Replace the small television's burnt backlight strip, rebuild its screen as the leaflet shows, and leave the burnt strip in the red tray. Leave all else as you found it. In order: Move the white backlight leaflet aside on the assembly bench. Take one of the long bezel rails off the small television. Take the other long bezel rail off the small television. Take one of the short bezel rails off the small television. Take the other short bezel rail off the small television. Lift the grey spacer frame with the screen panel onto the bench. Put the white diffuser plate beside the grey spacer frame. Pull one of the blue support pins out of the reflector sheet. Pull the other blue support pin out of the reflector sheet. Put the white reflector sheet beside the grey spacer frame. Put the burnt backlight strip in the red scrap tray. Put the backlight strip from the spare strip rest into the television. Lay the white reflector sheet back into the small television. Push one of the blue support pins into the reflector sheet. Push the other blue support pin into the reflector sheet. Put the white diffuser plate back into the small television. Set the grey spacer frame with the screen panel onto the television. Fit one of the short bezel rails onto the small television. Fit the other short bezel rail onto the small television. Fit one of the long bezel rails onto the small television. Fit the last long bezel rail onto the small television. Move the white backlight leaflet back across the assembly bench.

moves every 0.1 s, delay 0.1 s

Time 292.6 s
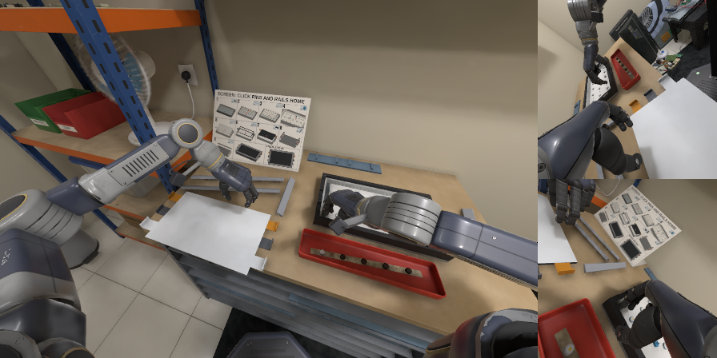C543 R542609325498599513474487596031t515524625i524568626m506572625r490540566l479539559e622565261 L472604339499599512403496526043t515486624i524429626m506428626r490460566l479461559e392568293

R462503487501482500500t500504500m500494500 L447506491498500497500t500489500i500505500m500506500e478510470
R463503486501483500500t500504499i500497499m500498499 L447505492498500497500t500489500e481510470
R464502485501483500500t500501500i500499500m500499500 L448506493498499497500t500496499i500505499m500504499e485508473
R465502483501482500500t500504499i500497499m500497499 L448506494497499497500t500499500i500501500m500501500e488506476
R466503482501482500500t501512496i499493498m500493498r500500498l500500498 L448506495497500497500t500496499i500502499m500502499e491503481
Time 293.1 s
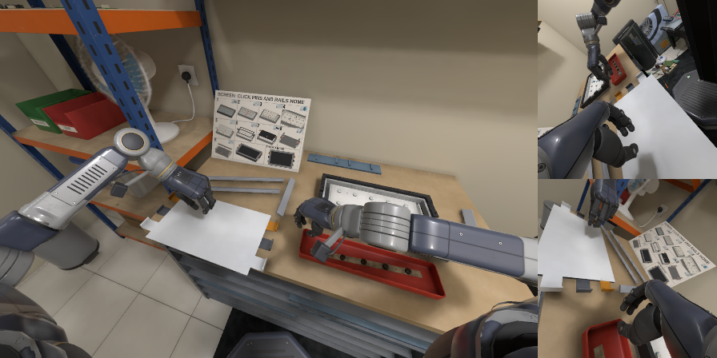C543 R522610318495599514444486582016t515531624i524562625m506563625r490540566l479539559e617566275 L444607334506599508403504524018t515471624i524438626m506438626r490460566l479461559e380575275

R468503481501483500500t500502500i500499500m500499500r500499500l500500501 L448505496498500497500t501485496i499506498m500506497r500499498l500500498e493501485
R469502480500483500500t500497501i500503501r500500501l500500501 L448505497498499497500t500497500i500499500m500499500r500499500l500500501e494499487
R471502478500482500500r500500501 L447506498498499497500t500496499i500502500m500502500r500500499l500500499e496498492
R473503477501482500500 L448506498498500497500t499506502i501496501m500496502r500500501l500500501e498496497
R478506478501484500500 L454507498498500498500e500496501
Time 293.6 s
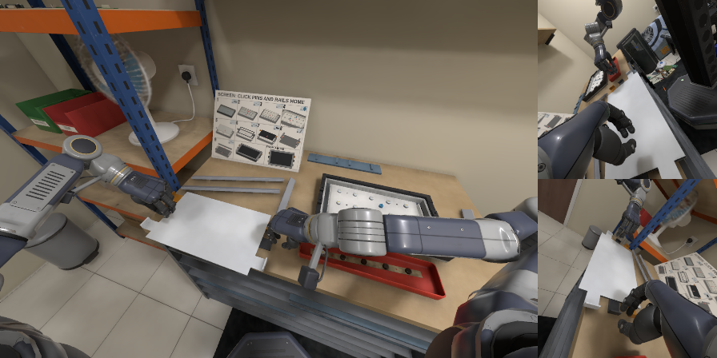C543 R504611308491599512420485558013t515533624i523561625m506561625r490540566l479539560e609565289 L415610333513599504403512523009t515465623i524441625m506440625r490460566l478461559e376576266

R482508481501487501500 L462510499498499499500e501496505
R489510487500491501500 L475511499499500499500
R495510493 L488510499
R499507497500499500500 L497507500500500501500
hold
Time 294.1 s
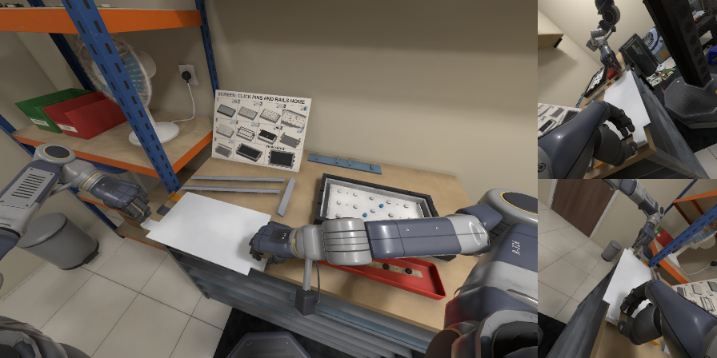C543 R495615300488599511410485540015t515532624i523562625m506562625r490540566l479539560e604568295 L398615332517598502404517522015t515468624i524439625m506438625r490460566l478461559e377576267

L501501499
hold
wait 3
R501501499
R502501499 L503500500
hold
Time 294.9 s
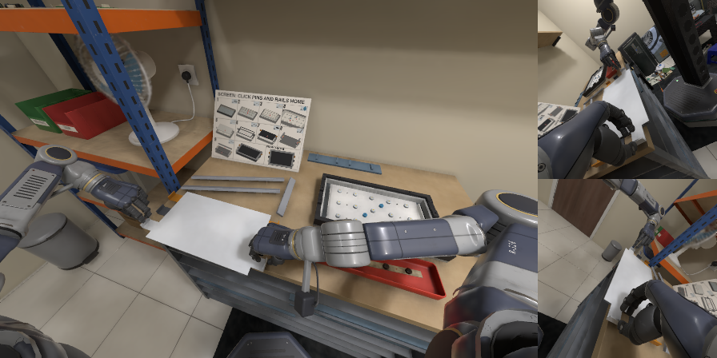C543 R495615300488599511410485540015t515532624i523562625m506562625r490540566l479539560e603568295 L397616332516599502404516522015t515468624i524439625m506438625r490460566l478461559e376576267

hold
hold
R500505498 L501502499
R500509497 L501505499
R501512497 L501509500500501500500
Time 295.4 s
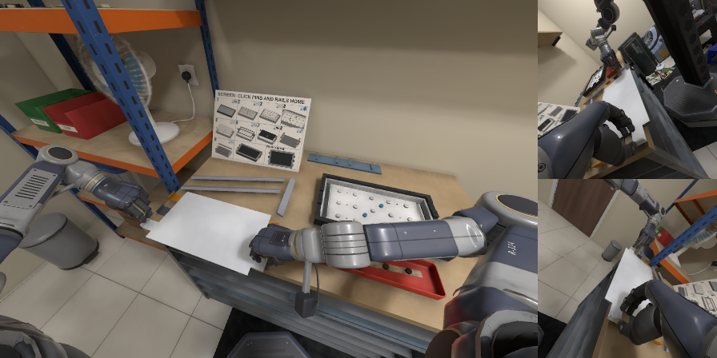C543 R495616300488599511410485540015t515532624i523562625m506562625r490540566l479539560e603569295 L398616333516599502404516522015t515468624i524439625m506438625r490460566l478461559e377576267

R501514498500501501500 L501512500
R500512498 L501511499
R500509499 L501507499500500500500
R501505499 L501503499
hold
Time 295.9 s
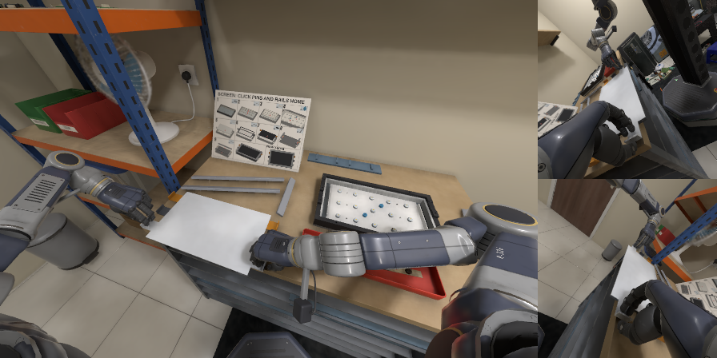C543 R495622299488599511410484541015t515532624i523562625m506562625r490540566l479539560e603575293 L398621333517599501404516523015t515468624i524439625m506438625r490460566l478461559e377579268

L501501499
Rt500504500i500496500m500496500 Lt500496500i500503500m500504500
Rt500505500i500495500 Li500504500m500505500
Ri500495500m500495500 Lt500496500i500504500m500505500
Rt500504500i500495500m500495500 Lt500496500i499505500m500505500
Rt500504500i500495500m500495500 Lt500496500i499504500m500505500
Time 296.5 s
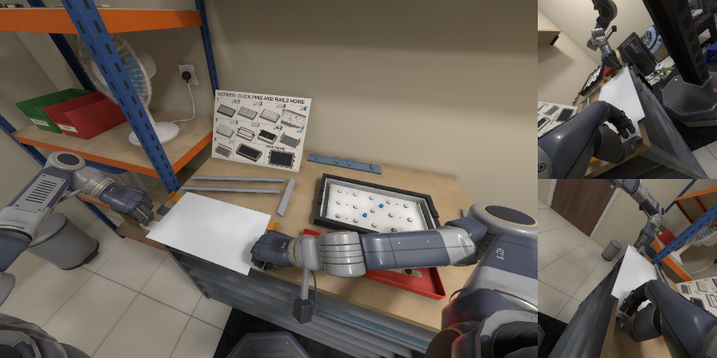C543 R495622299488599511410484541006t515536624i523558625m506558625r490540566l479539560e604575293 L398621333517599501404516523007t515465624i524442625m506443626r490460566l478461559e377579268

Rt500504500i500494500m500501500 Lt500496500i500505500m500506500
Rt500504500m500501500 Lt500498500i500505500m500501499
Rt500506498i499496498m500495498l500500499 Lt501494498i499502499m500504497r500500499
Rt502519492i497490495m499488495r500500497l500500498 Lt502480492i498507496m499510494r500500497l501500498
Rt504530484i496484492m498483492l501500497 Lt504469485i497512493m499516491
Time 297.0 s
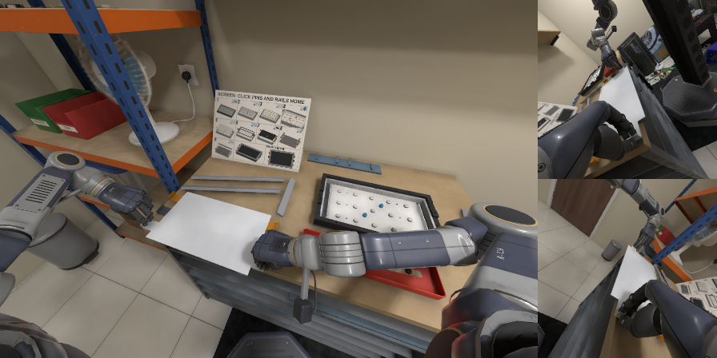C543 R495622299488599511410484541000t515540625i524553626m507556626r490540566l479539560e604575293 L398621333517599501404516523000t515462625i524448626m506446626r490460566l478461559e377579268

Rt505532482i496483492m498484491r500500497 Lt504469483i497514493m499517490r500500497l501499497
Rt505532483i496483492m497483491r500500497l501501497 Lt505469484m500518490r500500497
Rr500500497 L501499499m501518490l501500498
R501500499t504532483r500500497l500500498 L501498499r500500497l500500498
R501498499r500500497l500500498 L501496499l500500498
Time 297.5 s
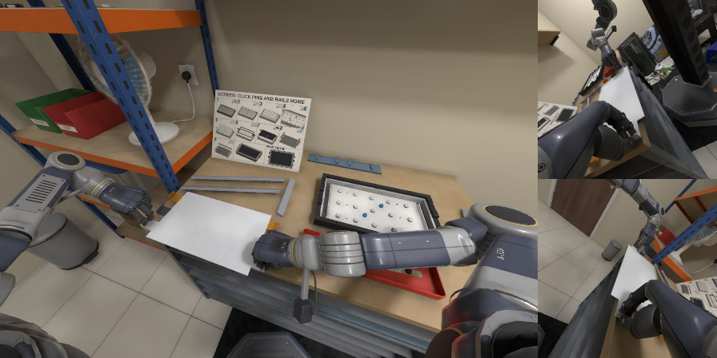C543 R495622299488599511410484541000t515541624i523552625m507554625r490540561l479540555e604575293 L398621333517599501404516523000t514459623i524448624m505446625r490460562l479460556e377579268

R501494499 L500494499
R500492499r500501497l500501498 L500492499r500499497l500499498
R501494499 L501493499
R501496499 L501495499
R501498499501500500500r499501499l500501499 Lr500499498l500499498
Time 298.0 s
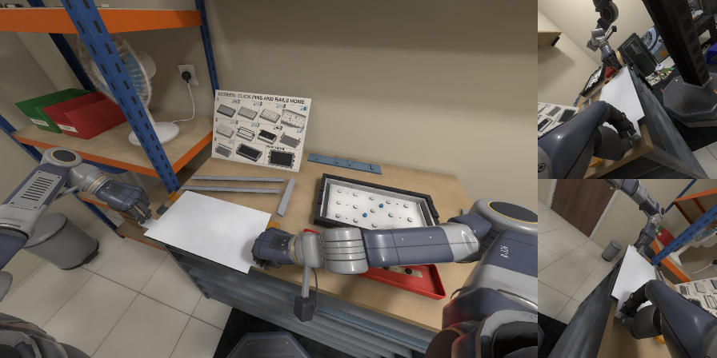C543 R495619299488599511410484541000t514541624i522552625m507554626r490541557l479541552e604573294 L398618333517599501404516523000t515459623i524448624m506446626r490459558l478459553e377578268

hold
hold
Rt506532483m498483490r500502499l500501499 Lr499498499
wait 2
R501495499 L501494499
R501488499e500484503 L501487499e499491502
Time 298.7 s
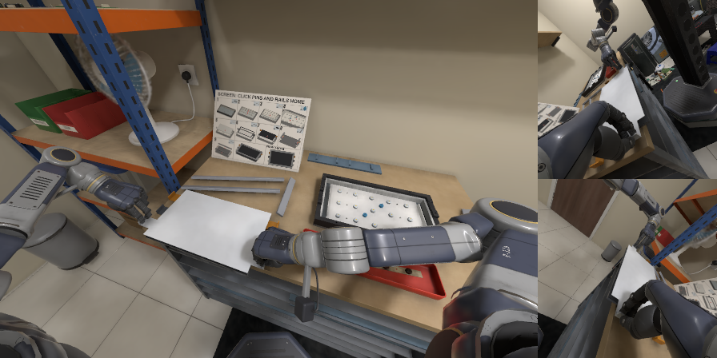C543 R495618299487599511410484541000t514541624i522552625m506554626r490543556l478542551e604572294 L398617333517599501404516523000t515459623i524448624m506446626r490457556l478458551e377578268

R505480500 L504478499e498486501
R511474502500499500500 L509473498500499500500e498488500
R523474505500498500500 L520472497500498500500e498492499
R535478508500497500500e534478453 L531475497500497500500e497492497
R544483511499496500500 L539479498499496501500
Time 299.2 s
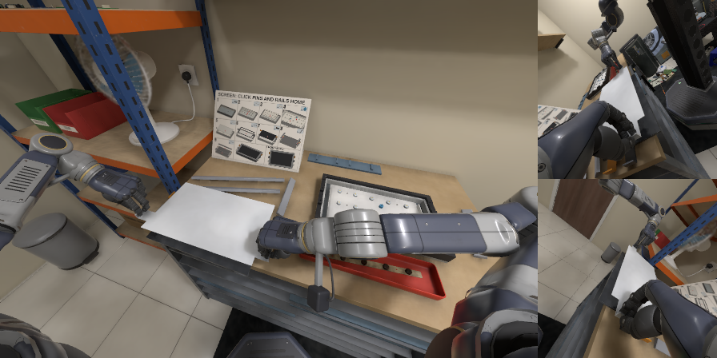C543 R500607300487599511409484539000t514541624i522552625m506554626r490543556l478542551e610560288 L402606332517599502404516522000t515459623i524448624m506446626r489457556l478458551e376573267

R548486512499496500500 L544483498499495501500
R550488512500497500500 L546486500500496500500
R550490512500497501500 L547489501500497500500e503497508
R550493512499497500500 L548491503499497500500e505495513
R550495512499497500500 L548493504499497500500e507494517
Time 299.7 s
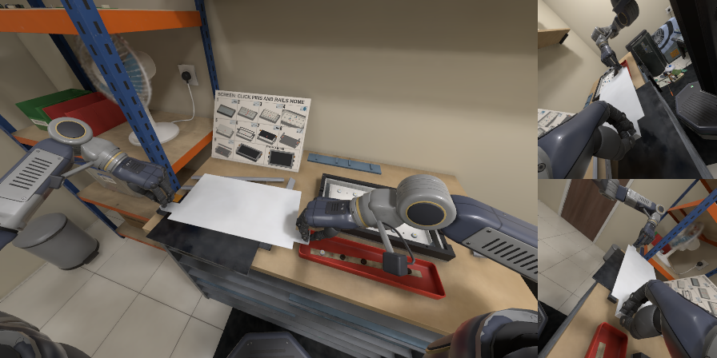C543 R525599307485598510407483534000t514541624i522552625m506554626r490543556l478542551e623566257 L425597333515599502402514515000t515459623i524448624m506446626r489457556l478458551e376572268

R550497513500497500500 L549495505500497499500e508497517
R551498513 L549497506500497499500e510496520
R551500513500498499500 L549498506500498500500e512496522
R550501514499498499500 L549499507500498500500e515495525
R550502514499498499500 L549501507500498500500e518495527
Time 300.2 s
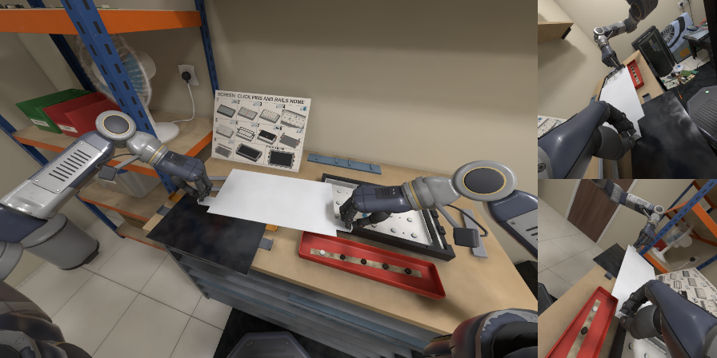C543 R553597315484598508406482529000t514541624i522552625m506554626r490543556l478542551e624574242 L452594336514599501402514511000t515459623i524448624m506446626r489457556l478458551e381569279

R550503513 L549502508500498500500e520494527
R550503512500499499500 L550502508500498500500e523494528
R550504510 L550503507e526495528
R550505508i498485493m499482489 L550504507t505470484m499519489e528495527
R550505506 L550504508e533495528
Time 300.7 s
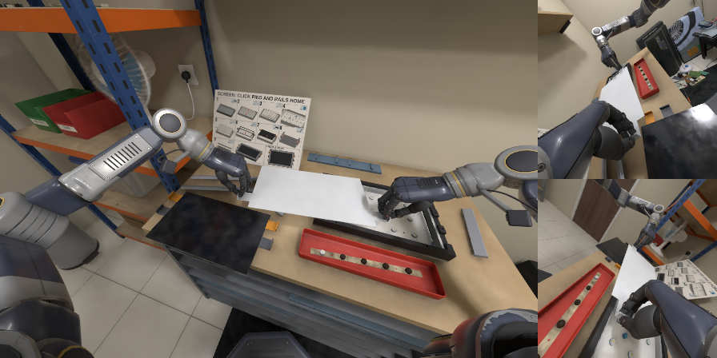C543 R580598322483598506405482527000t514541624i522552625m506554626r490543556l478542551e623575242 L479594340513599500401513508000t515459623i524448624m506446626r489457556l478458551e392566293

R550506503500501499500 L551506508500501500500e535497526
R549507499500502499500i494487494 L551506507500502500500e540497526
R548508493499504499500 L550507507500503500500e543498524
R547508488499505499500 L550507506500504500500e545497521
R545508483500506500500 L550508506501505500500e548499518
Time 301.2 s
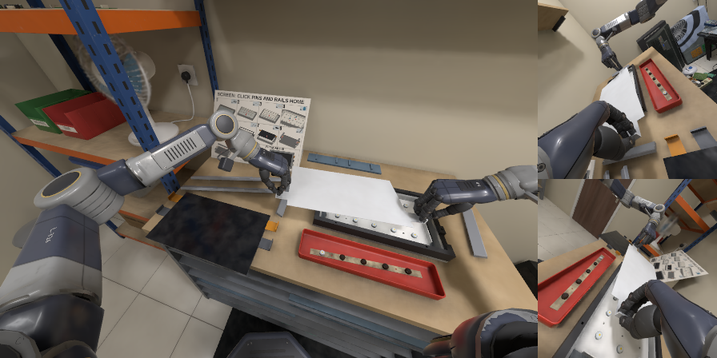C543 R607601322483598506406482530000t515541624i524552625m505554626r490543556l478542551e623573243 L506597344513599499401513511000t515459623i524448624m505446626r489457556l478458551e412564307

R542509480500507500500i497485493 L548509505501506500500e550500515
R534512481500507499500 L541512504500506500500
R525513484500506499500 L531513503501505500500
R514511490i493488494 L517512502501503500500
R505508495 L506509501
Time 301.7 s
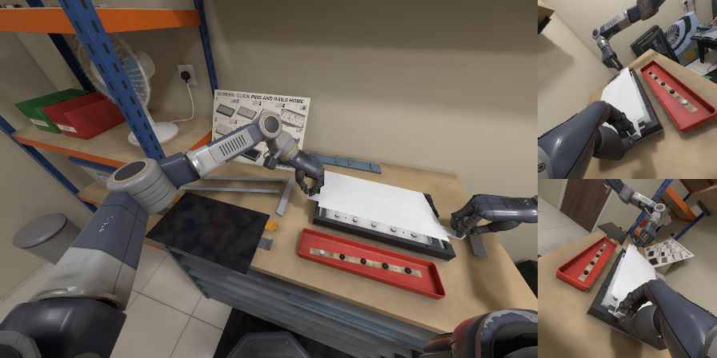C543 R627607314483598508411482541000t517540624i528550625m505553625r490543556l478542551e623574238 L530602346512599497403512522000t515459623i524448624m505446626r489457556l478458551e435565314

L500506501
Ri494486493 L498503500
R499500499
R499500499500501500500
hold
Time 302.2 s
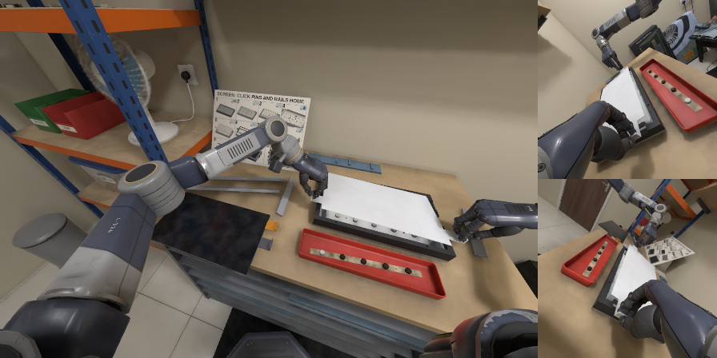C543 R629609313484598508411482541000t516541624i526551625m505553625r490543556l478542551e623575238 L532604346512599497403512522000t515459623i524448624m505446626r489457556l478458551e438566314

R499500499
hold
Li496514493m499520487
hold
R499501499501500499500 L498502498501500499500
R499503499502499498500 L497505497502500498500
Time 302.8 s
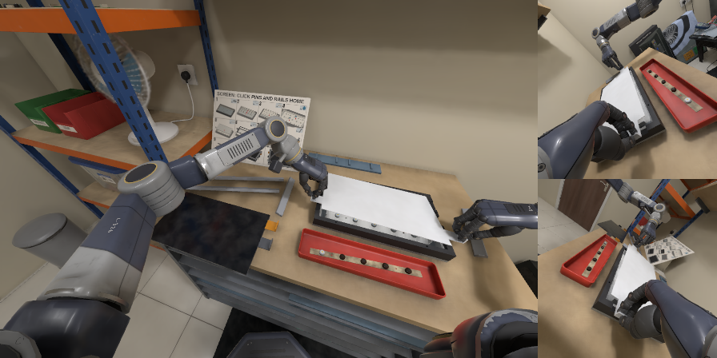C543 R629609313484598508411482542000t516540624i526551625m505553625r490543556l478542551e623575238 L532604346512599498403512522000t516459623i526449624m506446625r489457556l478458551e438566314

R498506499i494485493e500498499 L497508497m498519488
R498507499501500499500 L498508499
R500506499 L499506499
L500504499
R501501499i492484492 L500502500
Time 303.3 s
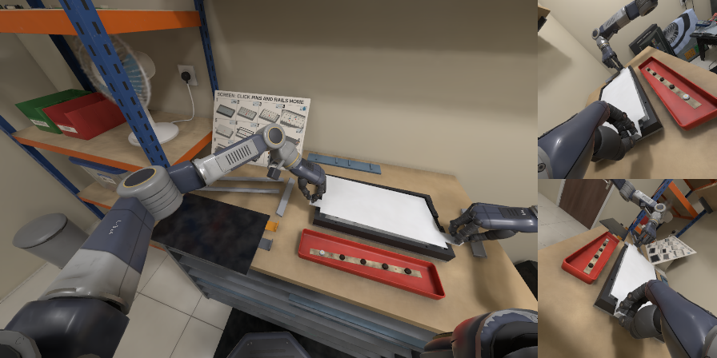C543 R629613313485598509410483541000t516540624i527551625m505553625r490543556l478542551e622576237 L532608346514599499404514523000t516459623i527448624m507446625r489457556l478458551e436569314

R502500500 L501501500
R502501500 L501502499i493515493
R502502501501500499500 L501503499501499499500
R501503501502500498500i498484493 L500505500502499499500
R500503501 L499506500502500499500
